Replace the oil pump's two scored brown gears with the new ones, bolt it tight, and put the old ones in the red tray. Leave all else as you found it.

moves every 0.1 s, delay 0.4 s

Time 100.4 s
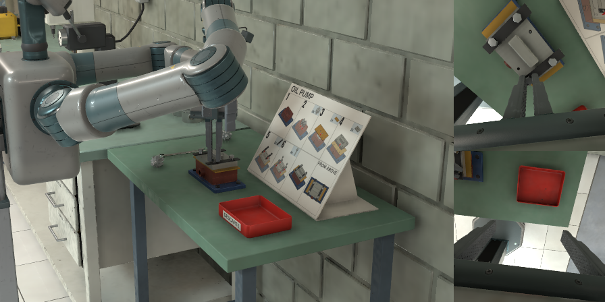C518 R495620672500600500542500409128e496573590 L491666738500600500599500490012e449606811

hold
L498500500500513500500e500497500
L499500500500535500500
L499500500500557500500
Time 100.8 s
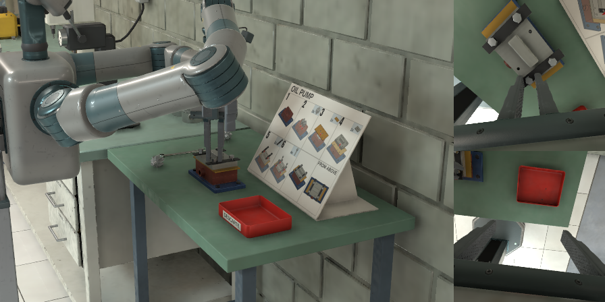C518 R495620672500600500542500409128e496573590 L491666738500600500599500490021e449606811

L499501500500568500500
L499501501500572500500
L499500501500572500500e500501500
L499500501500573500500
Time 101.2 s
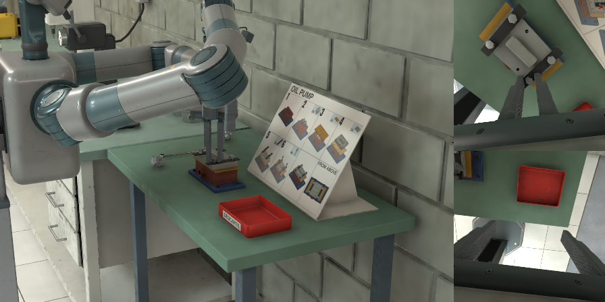C518 R495620672500600500542500409128e496572590 L491666738499600500591500459021e449606811

L499500500500573500500
L498501500499573500500e500501500
L499501500499573500500
L499501501500572500500
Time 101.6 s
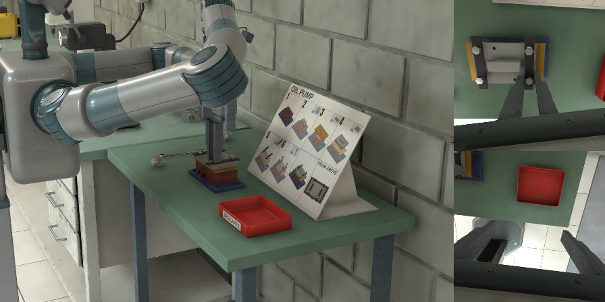C518 R495620672500600500542500409128e496573590 L491666738499600500530500404021e449607810

L499500501500572499500
L499500500500573499500
L499500500500573499500e500500501
L499501500500573500500
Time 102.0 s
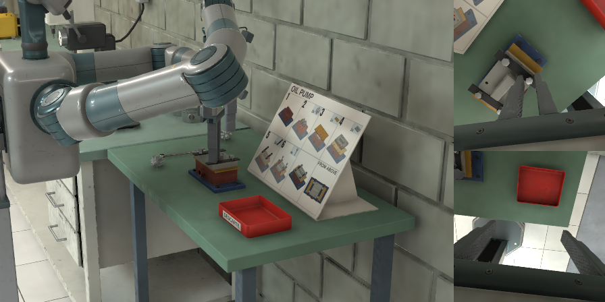C518 R495620672500600500542500409128e496572590 L491666738499600500447500415021e449607810

L499500500500572500500
L499500500500573500500
L499500501500573500500
L499501501500573500500e500500501
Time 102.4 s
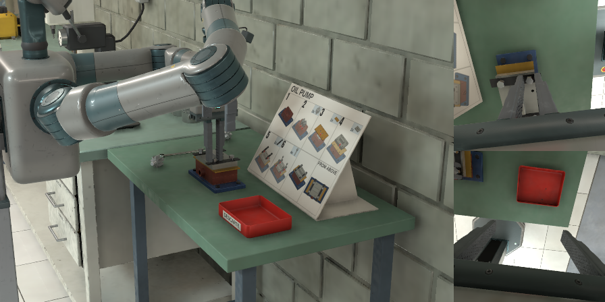C518 R495620672500600500542500409128e496572589 L491666738500600500401500484021e449608810

L499501501500572500500
L499501500499572500500
L499500500499573500500
L498500500499573500500e499499502
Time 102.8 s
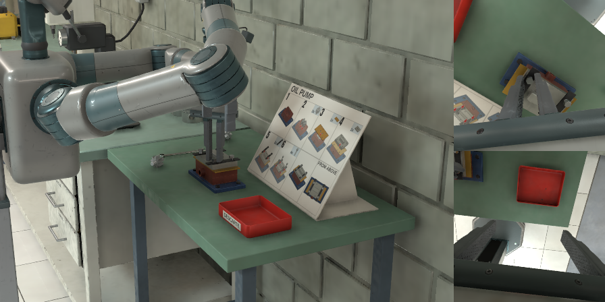C518 R495620672500600500542500409128e496572590 L491666738500600500417500556021e449609810

L498501500500569499500
L498501500500562499500
L499500500500548499500
L499500501500529500500
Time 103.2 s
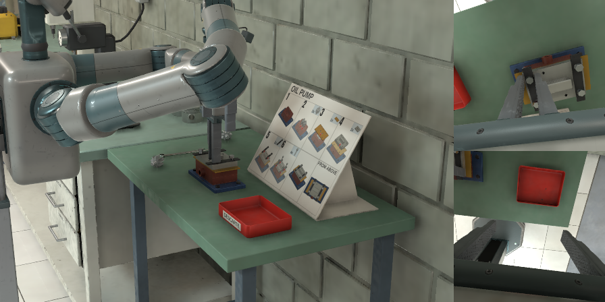C518 R495620672500600500542500409128e496573590 L491666738500600500498500600021e449609810

L499500501500513500479
hold
hold
hold
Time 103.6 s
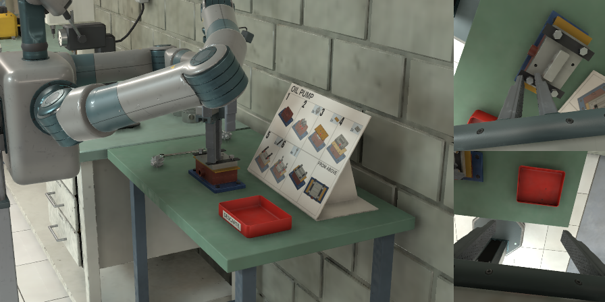C518 R495620672500600500542500409128e496573590 L491666738500600500553500584021e449609811

L499501500500489500500
L499501500500468500500
L499501500500447500500
L499501500500435500500e501497500
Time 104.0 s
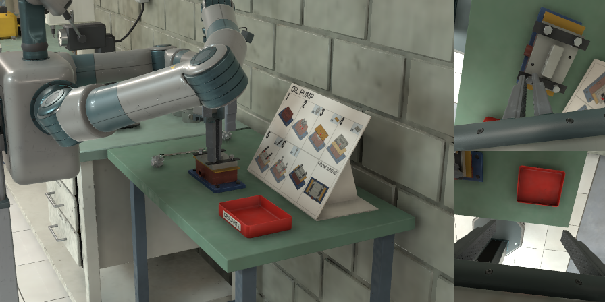C518 R495620672500600500542500409128e496573590 L491666738500600500559500581012e449609811

L499501500500431500500
L499501500500430500500
L499501500500430500500
L499501500500430500500
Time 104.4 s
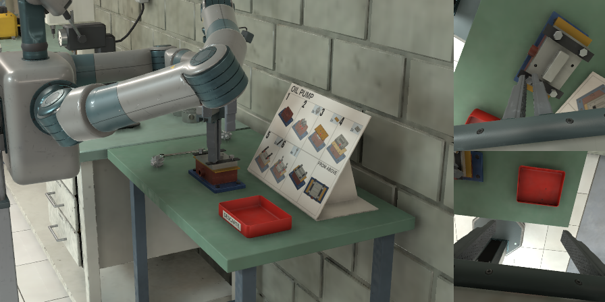C518 R495620672500600500542500409128e496573590 L491666738500600500514500599012e449609811

L499501500500430500500
L499501500500430500500e501498500
L499501500500430500500
L499501500500430500500
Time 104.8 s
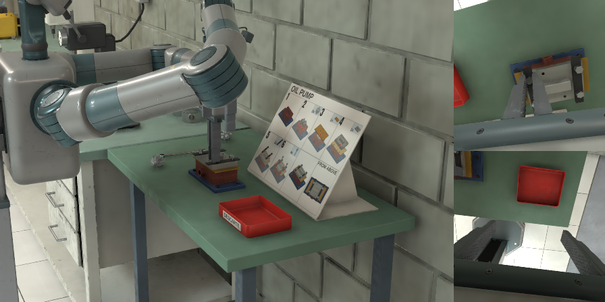C518 R495620672500600500542500409128e496573590 L491666738500600500445500583012e449608811

L499501500500430500500
L499501500500429500500e499496501
L499501500500428500500
L499501500500427500500
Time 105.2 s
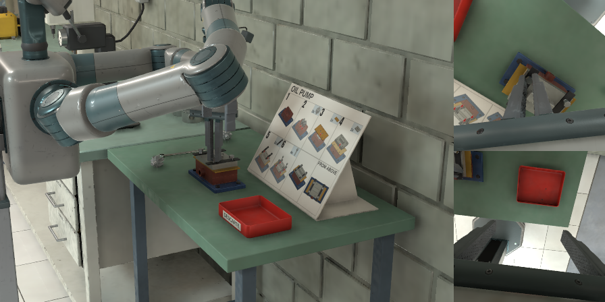C518 R495620672500600500542500409128e496573590 L491666738500600500400500506012e449608811

L499501500500427500500
L499501500500427500500
L499501500500427500500
L499501500500427500500e500496500
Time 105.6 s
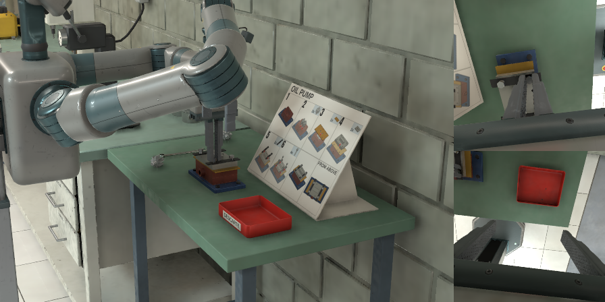C518 R495620672500600500542500409128e495573590 L491666738500600500429500430012e449607811

L499500500500428500500
L499499500500429500500
L499498500500430500500
L499498500500445500500
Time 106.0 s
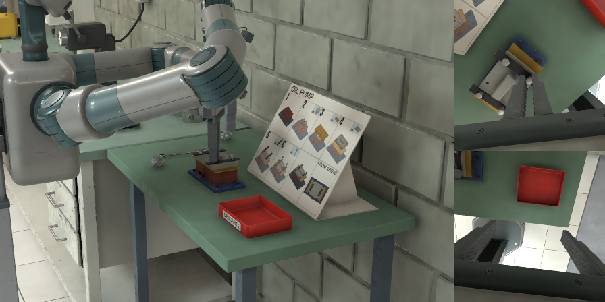C518 R495620672500600500542500409128e496573590 L491666738500600500507500400012e449607811

L499498500500467500500
hold
hold
hold
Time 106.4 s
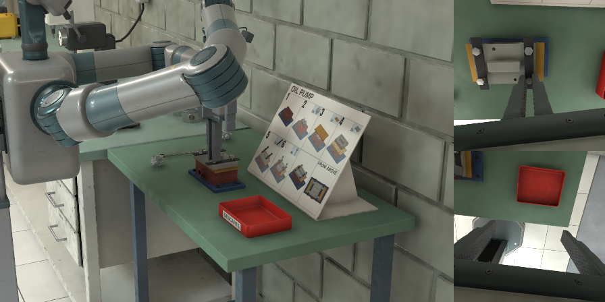C518 R495620672500600500542500409128e496573590 L491666738500600500571500430012e449606811

L499501501500500500510
L499501501500500500509
hold
hold
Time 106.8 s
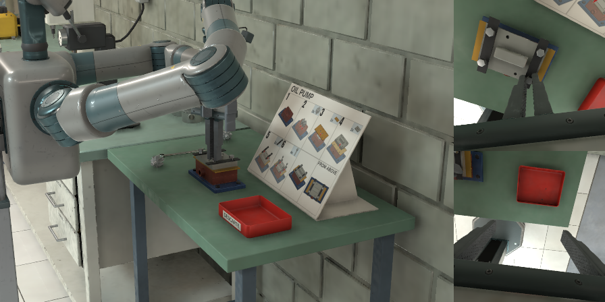C518 R495620672500600500542500409128e496573590 L491665738500600500583500445012e449605811

L498500500
hold
hold
hold
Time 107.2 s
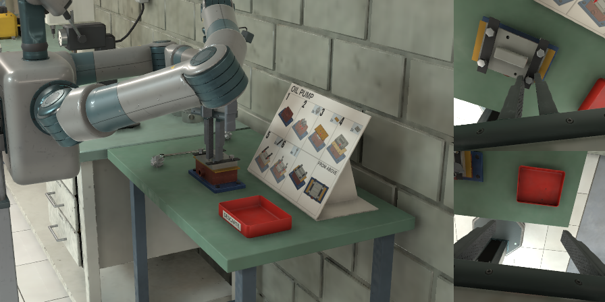C518 R495620672500600500542500409128e496573590 L491665738499600500583501445021e449606811

L499496500
L499491501500502500500
L500488503500514499500
L500489506500529499500
L500493510500546500500
L499497512500558500500e494499509
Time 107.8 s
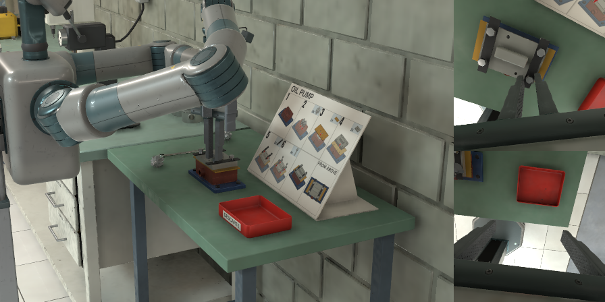C518 R495620672500600500542500409128e496573590 L491664738499600500583501445021e449605811

L499500514500565500500e494501509
L500502515500568500500e494503509
L500502515500569500500e494505509
L500502514500569500500e495504507
